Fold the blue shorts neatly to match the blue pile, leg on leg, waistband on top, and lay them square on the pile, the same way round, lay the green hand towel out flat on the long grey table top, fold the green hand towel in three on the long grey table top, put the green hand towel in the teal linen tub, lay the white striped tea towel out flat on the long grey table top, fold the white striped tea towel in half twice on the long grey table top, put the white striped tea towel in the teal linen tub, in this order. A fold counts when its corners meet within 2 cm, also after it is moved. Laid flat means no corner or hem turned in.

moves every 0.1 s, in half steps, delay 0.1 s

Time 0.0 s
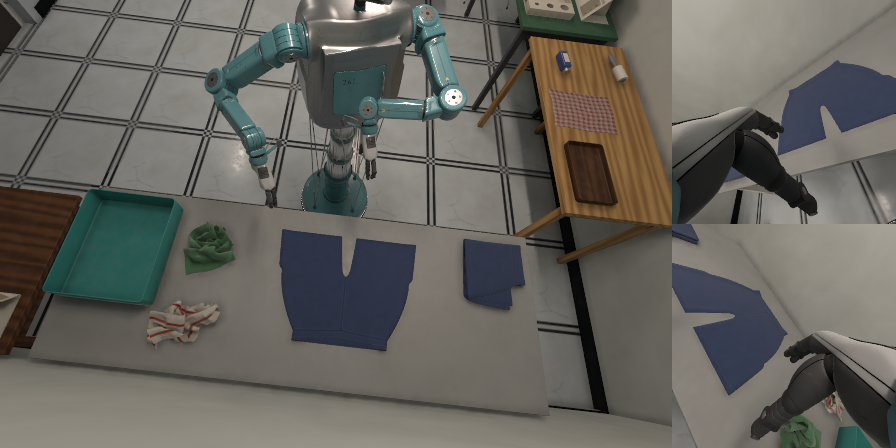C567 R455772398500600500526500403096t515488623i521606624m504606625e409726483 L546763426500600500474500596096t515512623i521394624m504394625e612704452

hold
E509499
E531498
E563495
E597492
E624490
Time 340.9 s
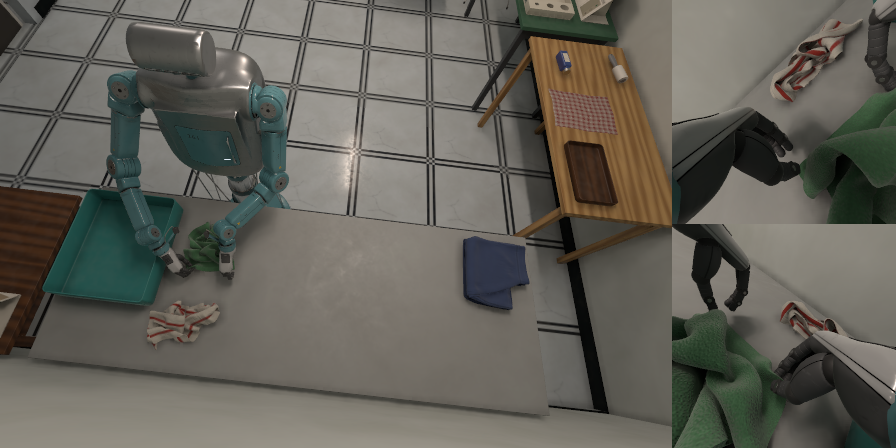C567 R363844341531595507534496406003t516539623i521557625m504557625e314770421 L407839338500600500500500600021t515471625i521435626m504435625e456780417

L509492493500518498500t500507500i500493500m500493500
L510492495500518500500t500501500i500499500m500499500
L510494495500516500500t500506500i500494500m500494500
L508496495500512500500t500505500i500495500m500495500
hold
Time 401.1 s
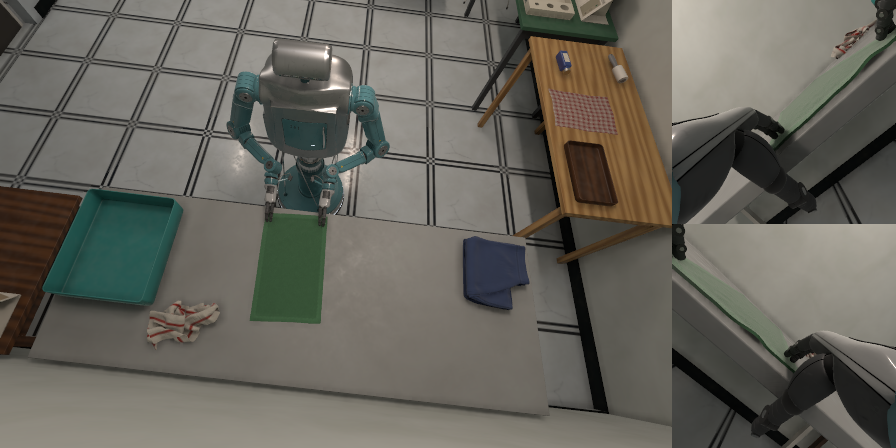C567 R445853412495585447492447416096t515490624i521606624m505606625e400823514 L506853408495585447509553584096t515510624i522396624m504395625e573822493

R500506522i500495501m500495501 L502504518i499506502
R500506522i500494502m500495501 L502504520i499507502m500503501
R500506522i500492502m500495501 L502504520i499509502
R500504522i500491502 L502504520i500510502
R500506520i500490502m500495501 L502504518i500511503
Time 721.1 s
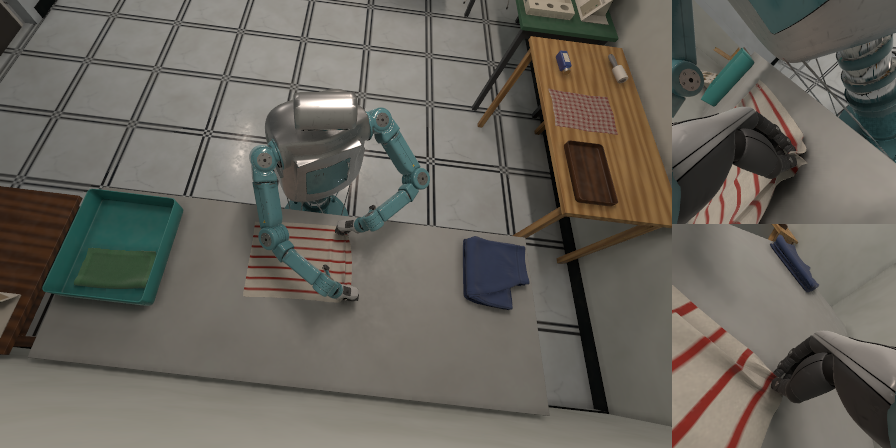C567 R534842310499600493600500490000t517542623i522555625m504554624e457797361 L531842385500600500599500490000t516459624i522445625m505447624e606793428

R484480501 L490480499
R482482503 L490482501
R482482503t500514495 L490482501
R482486501 L492484501
R488492501
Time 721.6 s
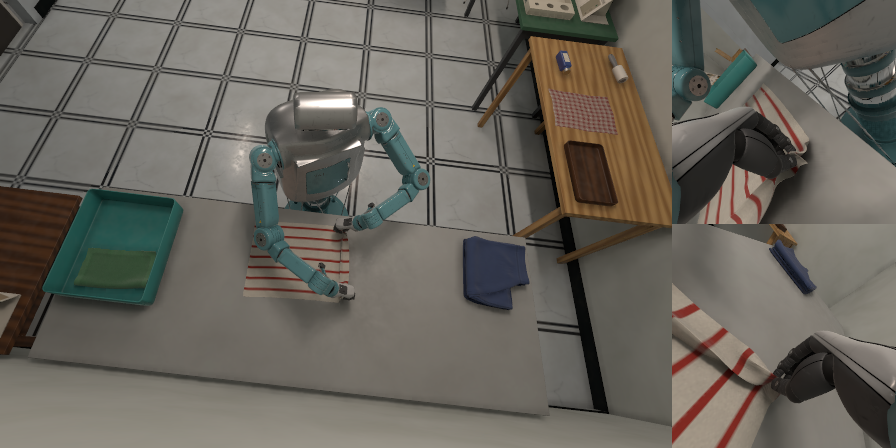C567 R529836311499600493600500490000t517542623i522555625m504553624e452797360 L529836385500600500599500490000t516459624i522445625m505447624e605791426

Ri499489496 L498498500
hold
Rm501496498
hold
Rt500514494
R500498500 L500498500
R496490500 L498492500
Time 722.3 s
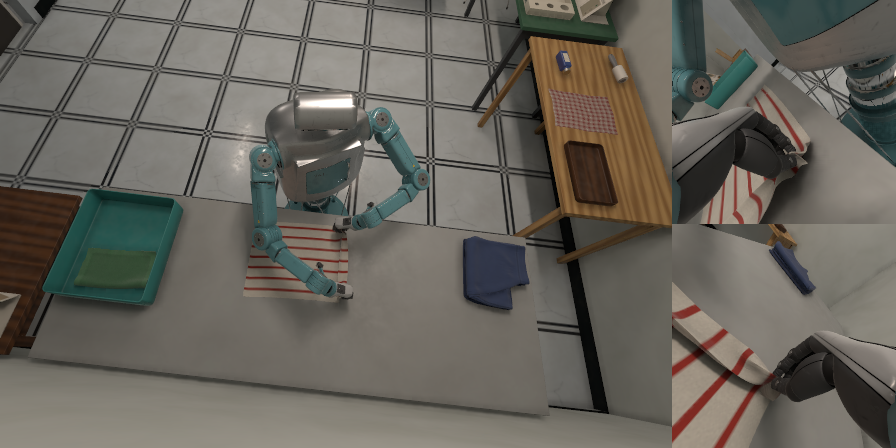C567 R527835311499600493600500490000t517542623i522555625m505553624e451797360 L528835385500600500599500490000t516459624i522445625m505447624e605791426

R492482499 L494484502
R488476499 L490476501
R484472499 L486472501
R480468499 L484470503
R476466500 L480468502
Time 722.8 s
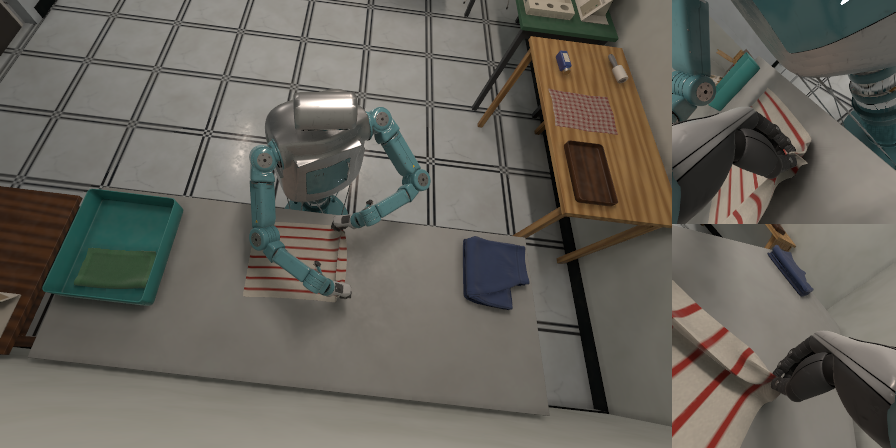C567 R524829311499600493600500490000t517542623i522555625m505553624e448796360 L526830385500600500599500490000t516459624i522445625m505447624e605790424

R474466500 L478470502
R470470500502500502500 L476470502
R470474500 L474472502
R468474502 L472474502
R466476501 L468476502
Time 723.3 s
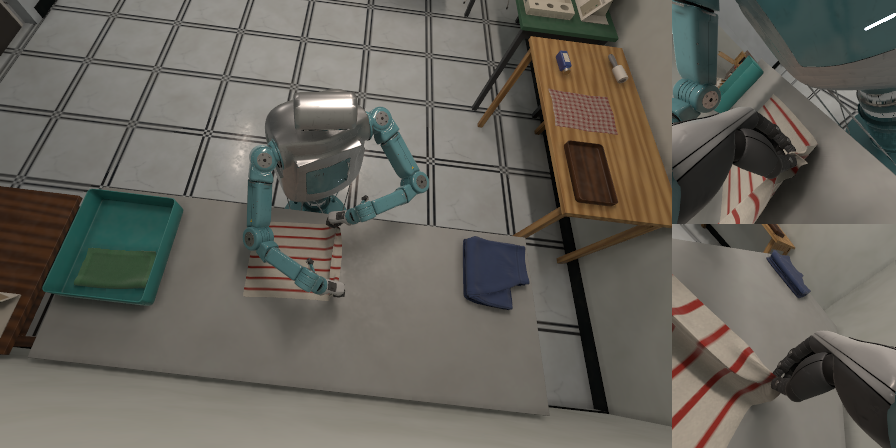C567 R517821311499600494599501490000t517542623i522555625m505553624e443793358 L520822386500600500599500490000t516459624i522445625m505447624e602787420

R466480501502500500500 L468478502
R470484502 L470482502
R472486500 L474486500
R478490500 L478490500
R484494501502500500500 L484494501
